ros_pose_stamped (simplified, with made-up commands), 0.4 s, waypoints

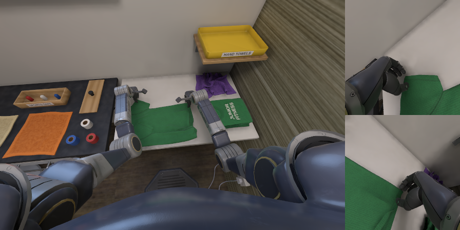R 580 -163 838, 0 0 -100, 100 5 0, 29, tips 15 25 124, 21 69 126, 4 69 125, -13 70 121, -28 72 110. L 655 185 838, 0 0 -100, -100 0 0, 27, tips 15 -26 124, 21 -68 125, 4 -68 125, -13 -69 122, -28 -71 109. Base. Head -6 60. Camera 101 -7 1536, 49 -5 -87, -11 -99 0
right_pose: {position: {x: 0.5799, y: -0.1629, z: 0.8376}, orientation: {x: 0.689, y: 0.724, z: -0.003, w: 0.000}}
right_gripper: {position: 0.0291}
right_thumb: {thumb_x: 0.0149, thumb_y: 0.0246, thumb_z: 0.1244}
right_index: {index_x: 0.0210, index_y: 0.0688, index_z: 0.1256}
right_middle: {middle_x: 0.0043, middle_y: 0.0686, middle_z: 0.1254}
right_ring: {ring_x: -0.0128, ring_y: 0.0696, ring_z: 0.1213}
right_little: {little_x: -0.0275, little_y: 0.0721, little_z: 0.1096}
left_pose: {position: {x: 0.6551, y: 0.1852, z: 0.8376}, orientation: {x: -0.708, y: 0.706, z: 0.000, w: 0.002}}
left_gripper: {position: 0.0267}
left_thumb: {thumb_x: 0.0146, thumb_y: -0.0261, thumb_z: 0.1241}
left_index: {index_x: 0.0212, index_y: -0.0678, index_z: 0.1251}
left_middle: {middle_x: 0.0040, middle_y: -0.0680, middle_z: 0.1251}
left_ring: {ring_x: -0.0125, ring_y: -0.0687, ring_z: 0.1216}
left_little: {little_x: -0.0278, little_y: -0.0707, little_z: 0.1094}
base: {forward: 0.0000, left: 0.0000, turn_left: 0.000}
head: {pan: -0.106, tilt: 1.048}

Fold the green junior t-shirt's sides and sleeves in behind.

right_pose: {position: {x: 0.5809, y: -0.1630, z: 0.8175}, orientation: {x: 0.690, y: 0.724, z: -0.003, w: 0.000}}
right_gripper: {position: 0.0292}
right_thumb: {thumb_x: 0.0149, thumb_y: 0.0246, thumb_z: 0.1249}
right_index: {index_x: 0.0210, index_y: 0.0689, index_z: 0.1259}
right_middle: {middle_x: 0.0043, middle_y: 0.0680, middle_z: 0.1254}
right_ring: {ring_x: -0.0128, ring_y: 0.0695, ring_z: 0.1213}
right_little: {little_x: -0.0275, little_y: 0.0719, little_z: 0.1095}
left_pose: {position: {x: 0.6531, y: 0.1852, z: 0.8172}, orientation: {x: -0.707, y: 0.707, z: 0.000, w: 0.002}}
left_gripper: {position: 0.0274}
left_thumb: {thumb_x: 0.0146, thumb_y: -0.0253, thumb_z: 0.1241}
left_index: {index_x: 0.0211, index_y: -0.0676, index_z: 0.1248}
left_middle: {middle_x: 0.0041, middle_y: -0.0678, middle_z: 0.1251}
left_ring: {ring_x: -0.0125, ring_y: -0.0686, ring_z: 0.1216}
left_little: {little_x: -0.0277, little_y: -0.0705, little_z: 0.1094}
